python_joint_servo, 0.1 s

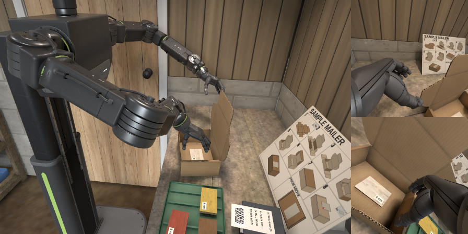R joints 73 22 -109 106 26 -70 96, 471 0 932, 1 1 -100, 99 15 1, 69, tips 13 -1 105, 18 80 105, 3 80 105, -10 81 102, -23 79 90. L joints 80 73 -106 95 -35 15 174, 546 294 1042, 8 -74 -67, -99 -11 0, 60, tips 13 -3 105, 17 -75 106, 4 -75 105, -10 -76 102, -23 -77 91. Torso joints 851. Base. Camera 465 -686 1440, -9 87 -48, 99 11 2
right.servo_j([1.267, 0.393, -1.900, 1.854, 0.455, -1.222, 1.672])
right.gripper.move(0.069)
right.move_thumb(0.013, -0.001, 0.105)
right.move_index(0.018, 0.080, 0.105)
right.move_middle(0.003, 0.080, 0.105)
right.move_ring(-0.010, 0.081, 0.102)
right.move_little(-0.023, 0.079, 0.090)
left.servo_j([1.388, 1.282, -1.853, 1.656, -0.611, 0.259, 3.029])
left.gripper.move(0.060)
left.move_thumb(0.013, -0.003, 0.105)
left.move_index(0.017, -0.075, 0.106)
left.move_middle(0.004, -0.075, 0.105)
left.move_ring(-0.010, -0.076, 0.102)
left.move_little(-0.023, -0.077, 0.091)
torso.move(0.851)
base.move(0.000, 0.000, 0.000)

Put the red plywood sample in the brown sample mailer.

right.servo_j([1.291, 0.640, -1.950, 2.020, 0.399, -1.156, 1.652])
right.move_thumb(0.013, -0.002, 0.105)
right.move_index(0.018, 0.081, 0.106)
right.move_little(-0.023, 0.082, 0.089)
left.servo_j([1.387, 1.283, -1.852, 1.656, -0.610, 0.260, 3.028])
